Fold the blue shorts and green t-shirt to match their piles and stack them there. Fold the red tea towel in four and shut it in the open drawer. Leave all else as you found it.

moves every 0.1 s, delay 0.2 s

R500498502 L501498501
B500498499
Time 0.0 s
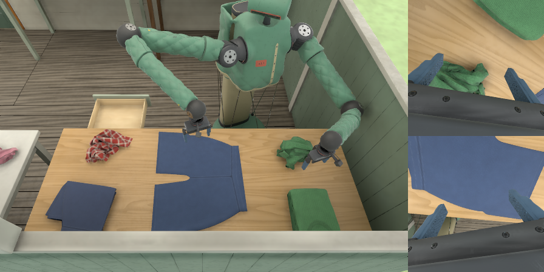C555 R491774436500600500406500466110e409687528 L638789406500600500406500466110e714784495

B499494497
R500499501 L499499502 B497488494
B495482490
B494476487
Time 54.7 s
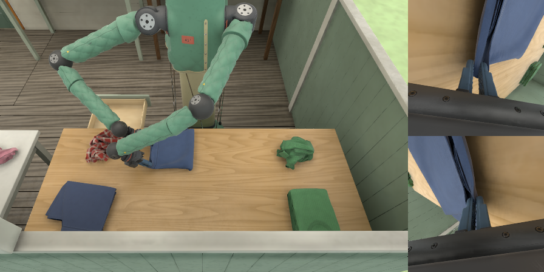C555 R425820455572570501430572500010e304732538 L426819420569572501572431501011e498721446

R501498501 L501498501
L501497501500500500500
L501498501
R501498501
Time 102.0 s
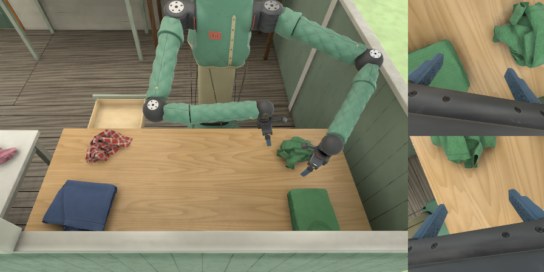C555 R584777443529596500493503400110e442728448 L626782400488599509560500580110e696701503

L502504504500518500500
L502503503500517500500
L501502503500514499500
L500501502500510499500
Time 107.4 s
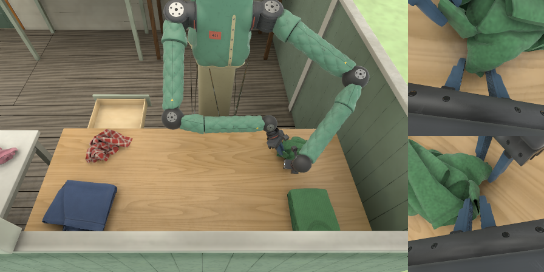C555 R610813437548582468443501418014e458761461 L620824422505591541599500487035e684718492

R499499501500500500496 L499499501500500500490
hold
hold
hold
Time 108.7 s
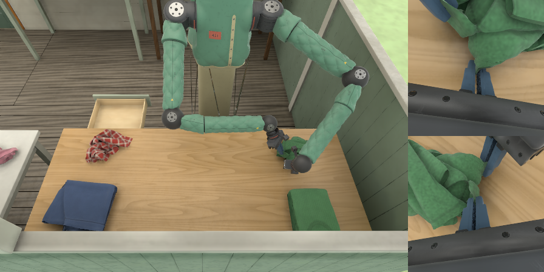C555 R610813437547582468443500418002e458761461 L620824422505591542599500487005e684718492

hold
L499499502500500500490
hold
hold
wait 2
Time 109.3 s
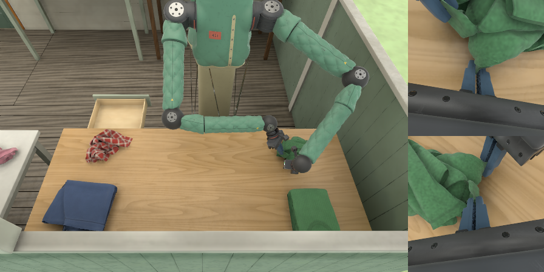C555 R610813437547582468443500418002e458761461 L620824422505591542599500487005e684718492

hold
hold
L499499501
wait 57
R494490503500499501500 L498490500499497501500
R487480504501497501500 L497479499498493502500
R480469504502496502500 L496466498497489503500
R474462504502495503500e480473487 L495459497497486504500e509487507
R470459503502494503500e477469486 L494455496497485504500
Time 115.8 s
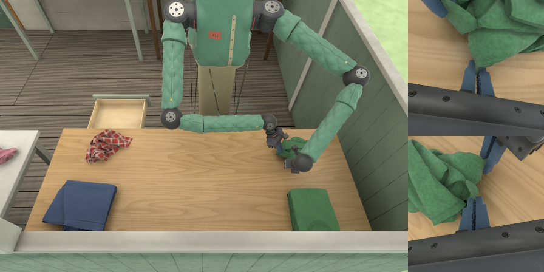C555 R607808438547583470446500416002e453757459 L620819422501591541600502494005e687716495

R469460503503494503500 L494457497498485504500
R468464502503494503500 L493459497498485503500
R467465500502494503500 L493461497499485502500
R465466499501494502500 L492461497499486501500e502489500
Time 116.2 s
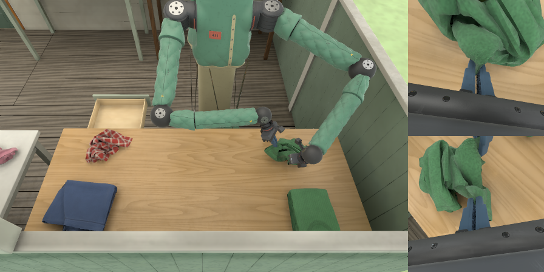C555 R594792439546586476452501412002e442745454 L618801420487593535599507515005e693709501

R465468498501495502500 L492463498500487500500
R463469496501495502500 L490464499500487499500
R462470494500495502500e469476500 L489466499500487499500
R461471492500495502500e467476502 L488466499500487499500
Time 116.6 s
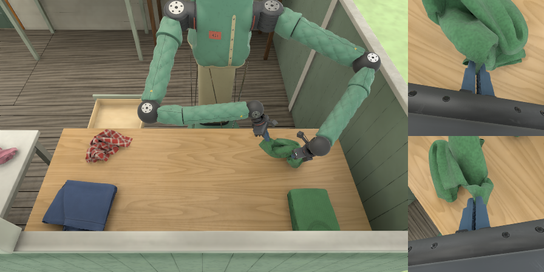C555 R580778438544588481460501408002e428735453 L615786418480593531593508535005e696704504

R461471492501494501500e469477504 L488467499500487499500
R459471491501494501500 L487467498500487499500
R459471490501495502500 L485467499500487500500
R459472490501495502500 L485466499500487500500e496491493
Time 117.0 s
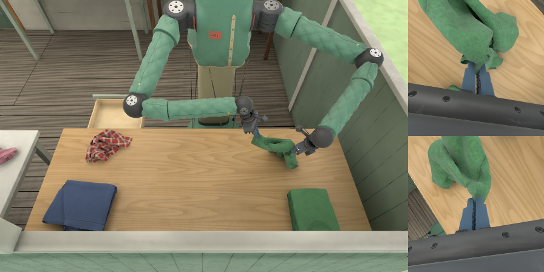C555 R563766434544589485467501405002e412725455 L610772417476593526585507553005e697699505

R459471490500495502500 L486466499500486499500e496489493
R460471490500494502500 L485466499500487499500e496490493
R462471491501494502500 L485467499500487499500
R462469491501495502500 L486465499500487500500
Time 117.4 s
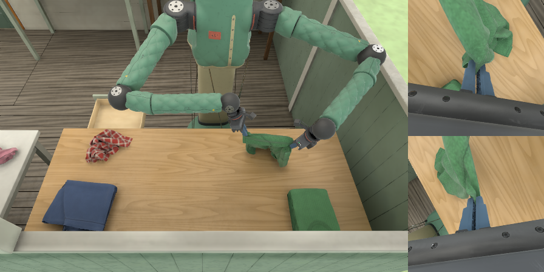C555 R546754429543590489474500403002e398716460 L604758416472594521573506568005e697694505

R462468492500496502500 L486464499500488500500
R462467493500496502500 L486464499501488499500
R462467493500496502500 L486464499501488499500
R463467493500497502500e481481511 L486465500501489500500e492487491
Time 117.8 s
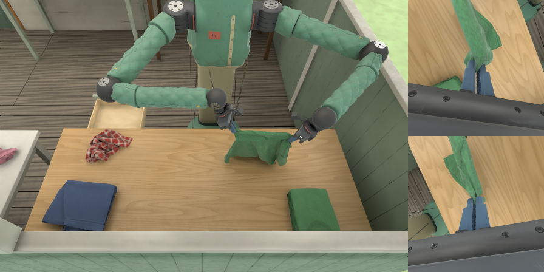C555 R531742425541591492482500402002e387708465 L598744415469594516559506580005e696690503

R463468493501497502500 L487464500501489500500e493486490
R461465493500497503500 L487462499501488499500e491486488
R461466493500496503500 L487463499501488499500e490487487
R462467493500496503500 L487464499501489499500e490489487
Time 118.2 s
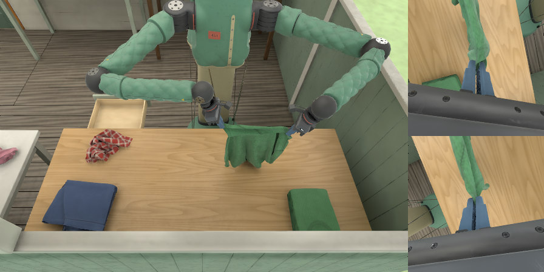C555 R517728421541591495487500401002e377700471 L591729415467594512544504590004e695684501

R461464491500497503500 L487462498501489499500e490484488
R461465492500497504500 L488463499501489498500
R460464492500497504500 L489462499501488498500
R460462492500497504500 L488461499501488498500
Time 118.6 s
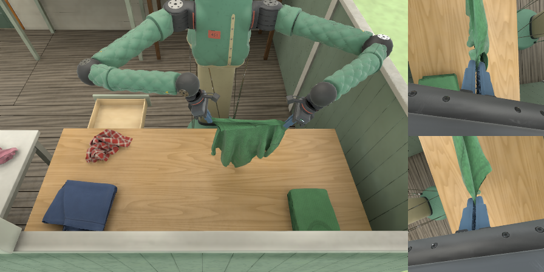C555 R503714418540592497492500400002e371694476 L584715414465593507528503596004e692678498

R460463493500497504500 L488463499501489498500
R460463492500497504500 L489462499501489497500e486482486
R469466494500497502500 L484465500501490498500e485482485
R481479497 L489478501500493499500e488489488
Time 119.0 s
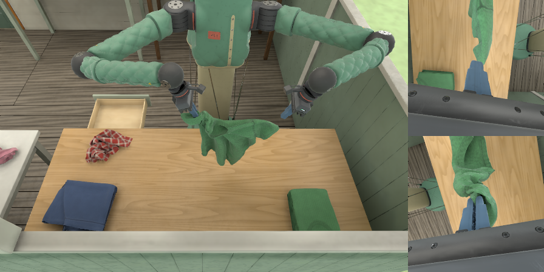C555 R487699414536593499498500400002e366687480 L578699413465594503511501599000e689671495

R494492499 Le493496493
L500500501500500500500
R502498501
hold
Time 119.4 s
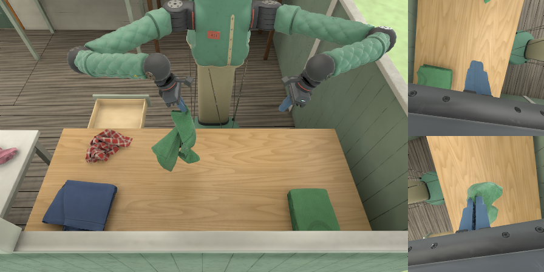C555 R480692413535594500500500400002e365685481 L574692413466594500503501600000e687667494

hold
hold
hold
hold
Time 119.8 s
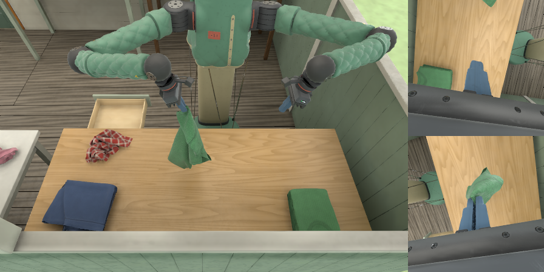C555 R481692413535594500500500400002e365685481 L574692413466594501503501600000e687667494

L500499501
hold
hold
hold
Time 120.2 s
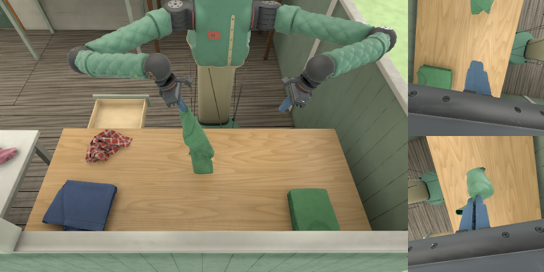C555 R480692413535594500500500400002e365685481 L574692413466594501503501600000e687667494

hold
hold
hold
hold
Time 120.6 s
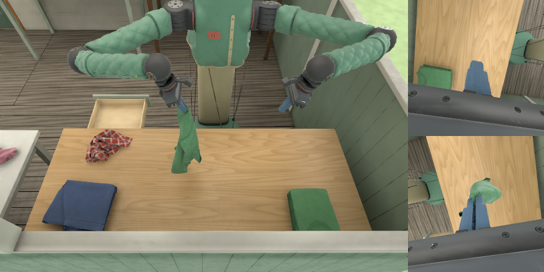C555 R481692413535594500500500400002e365685481 L574692413466594501503501600000e687667494

hold
hold
hold
hold
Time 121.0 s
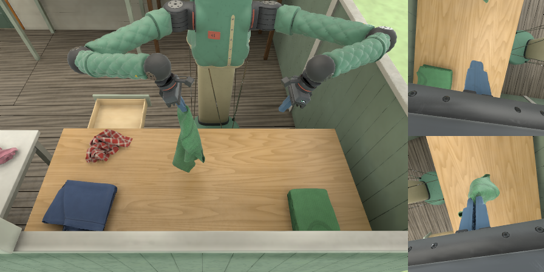C555 R481692413535594500500500400002e365685481 L574692413466594501503501600000e687667494

hold
hold
hold
hold
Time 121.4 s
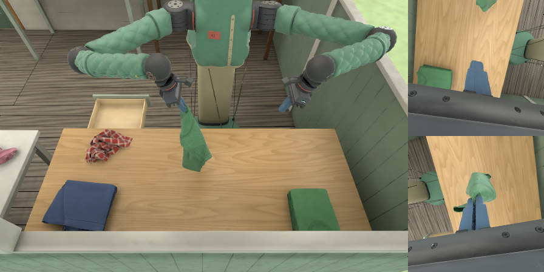C555 R481692413535594500500500400002e365685481 L574692413466594501503501600000e687667494

hold
hold
hold
hold
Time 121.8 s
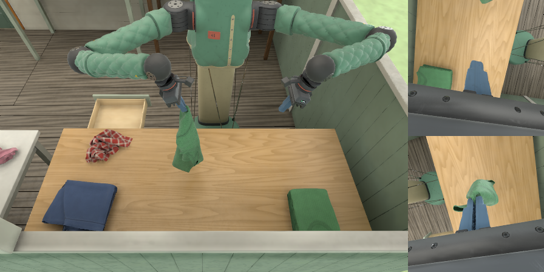C555 R481692413535594500500500400002e365685481 L574692413466594501503501600000e687667494

hold
hold
hold
hold
